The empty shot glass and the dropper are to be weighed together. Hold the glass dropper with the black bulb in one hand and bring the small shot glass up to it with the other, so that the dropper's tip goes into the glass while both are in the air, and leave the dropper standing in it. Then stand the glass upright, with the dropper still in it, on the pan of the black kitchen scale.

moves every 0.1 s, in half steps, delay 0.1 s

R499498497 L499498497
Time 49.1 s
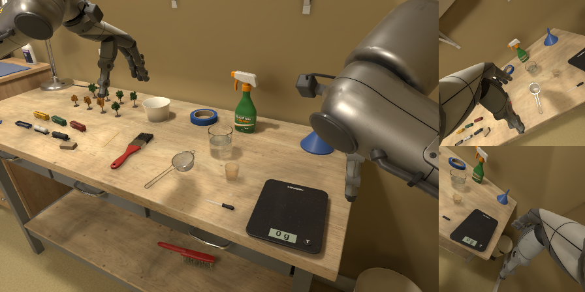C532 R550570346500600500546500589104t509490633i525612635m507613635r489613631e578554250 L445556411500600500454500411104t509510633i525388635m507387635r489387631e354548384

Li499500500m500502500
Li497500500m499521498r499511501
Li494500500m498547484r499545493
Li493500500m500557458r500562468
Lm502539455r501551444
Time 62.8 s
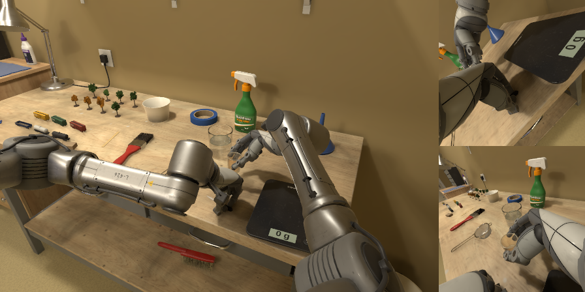C532 R508616422429571501501500600033t514524634i526573635m507574635r489546560e538588308 L501634393494600506433501426000t518458622i519437622m506453578r489456570e398587379

Rt500511498 Lt500493498m500500497r500500497
Rt500511498m500494498 Lt500494498m500500497r500500497
Rt500511498 Lt500494498m500500497r500500497
R500496496t500511498 L497496496t500494498m500500497r500499497
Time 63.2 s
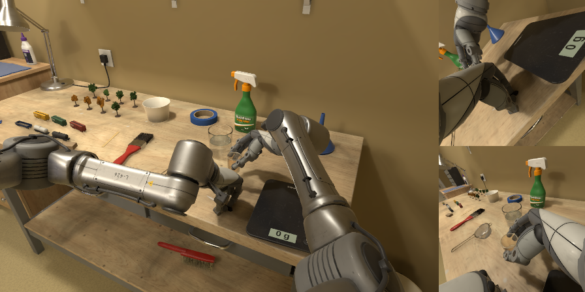C532 R508616422429571501501500600033t514524634i526573635m507573635r489546560e538588308 L501634393494600506433500426000t518458622i519437623m507453574r489456566e398587379

R501494494500502500500t500511498 L496486494498500499500
R502492492500504500500t500511498 L494468490496500494500t500493498i501507498m500500497r500499497
R502492487500504500500t500511498 L488452483493498486500t500493497m500500497r500499498
R502492486500504500500t500511498 L485446484488494479500t500492497i501507497m500499498r500499498
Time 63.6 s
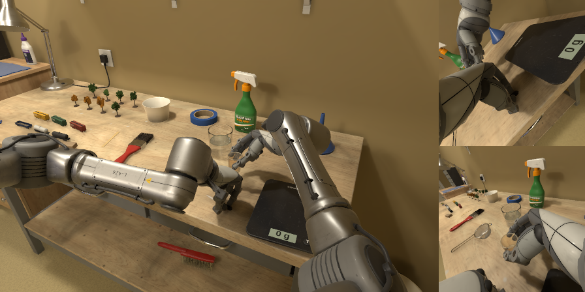C532 R509616421429571502503500600033t514524634i526573635m507573635r489546560e539588306 L501632392495600505433501426000t518458622i519438623m507453571r489455562e397586380

R505494485500504500500t500511498 L485444490484494473500t500492497m500499498r500498499e457504506
R505494485500506500500t500511498 L489446499483494470500t500492497e455504505
R505494485500506500500t500511498 L493450506482494467500t500492497
R507494481500506500500t500511498 L495454511482494467500t500492497
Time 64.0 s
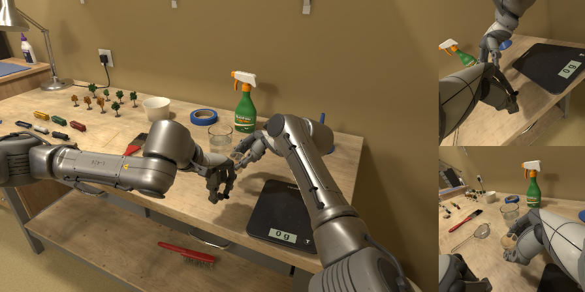C532 R510614419430571504506500600033t514524634i526573635m507573635r489546560e542590303 L499620389514599496437506423000t518458622i519438623m507452568r489453560e388587381

R509494480500506500500t500511498 L496458514482492467500t500492497i501507497
R508492479500508500500t500511498 L498458513482492467500t500492497
R509494480500508500500t500511498 L498458514482494467500t500492497
R510494478502508501500t500511498 L498460514482494467500t500492497
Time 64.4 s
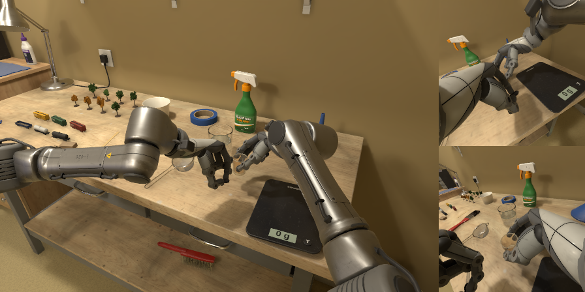C532 R512613415430571508511500599033t514524634i526573635m507573635r489546560e546593298 L500610392538591485443510418000t518458622i519438623m507452567r489453560e379591379

R509492477501508503500t500511498 L498462513482492467500t500492497
R509494476499508502500t500511498 L499462511483492465500t500492497
R509492477500508500500t500511498 L502464510483494465500t500492497e484532483
R511494477500508500500t500511498 L502466510482494467500t500492497
